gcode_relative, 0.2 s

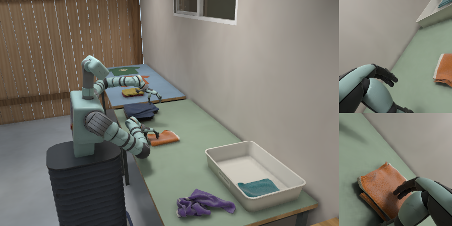R 436 81 30, 23 0 -97, 97 1 23, 61, tips 12 2 105, 18 76 105, 3 76 105. L 530 269 221, 13 -6 -99, -92 37 -14, 59, tips 13 -3 105, 18 -75 106, 4 -75 105. Base. Camera -59 -1574 939, 33 86 -38, 93 -37 -3

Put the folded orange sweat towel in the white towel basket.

T1 G91 G1 X0.9 Y-0.4 Z-7.8 A-0.1 B0.0 C-0.8 S61.8
T2 G91 G1 X-0.7 Y1.4 Z0.6 A0.1 B-0.2 C1.2 S59.9
